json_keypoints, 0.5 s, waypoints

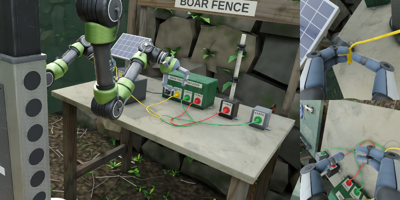R 449 -380 173, -9 -62 -78, -40 74 -54, 25, tips 0 -21 129, 12 20 131, -12 21 131. L 645 145 122, 82 -37 -43, -57 -47 -67, 5, tips 0 11 126, 12 -11 129, -12 -12 130. Base. Camera -660 -870 552, 81 47 -35, 53 -85 9
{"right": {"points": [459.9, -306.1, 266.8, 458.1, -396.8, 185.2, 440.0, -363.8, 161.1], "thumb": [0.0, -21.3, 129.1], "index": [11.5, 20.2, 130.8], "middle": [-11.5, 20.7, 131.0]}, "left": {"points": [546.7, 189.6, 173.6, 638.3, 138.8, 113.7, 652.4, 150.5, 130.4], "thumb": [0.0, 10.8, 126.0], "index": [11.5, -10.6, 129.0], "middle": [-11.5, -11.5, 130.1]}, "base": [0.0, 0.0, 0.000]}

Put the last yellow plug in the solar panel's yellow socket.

{"right": {"points": [460.8, -306.8, 267.5, 458.4, -397.0, 185.2, 440.2, -363.6, 161.4], "thumb": [0.0, -21.8, 128.7], "index": [11.5, 20.7, 130.7], "middle": [-11.5, 20.8, 130.9]}, "left": {"points": [586.2, 223.0, 151.4, 671.5, 161.1, 93.1, 680.7, 160.3, 110.9], "thumb": [0.0, 3.4, 121.9], "index": [11.5, -3.9, 125.2], "middle": [-11.5, -3.3, 125.5]}, "base": [0.1, -0.4, 0.000]}
